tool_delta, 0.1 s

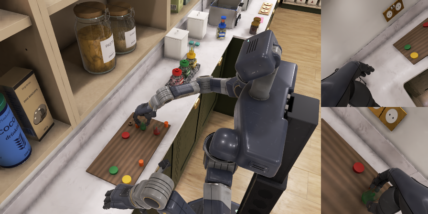R -93 987 935, 0 100 0, -96 0 27, 27, tips 15 26 124, 24 68 126, 7 68 125, -10 40 61, -21 40 55. L -102 788 386, 0 100 0, 90 0 -44, 96, tips 15 12 123, 21 -106 124, 4 -106 125, -13 -107 122, -28 -104 102. Base. Camera 1047, 0 68 73, 100 0 0

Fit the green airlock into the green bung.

R500500500500500500485t501514496i499493498m499494498r500501497l500501498 L500500500
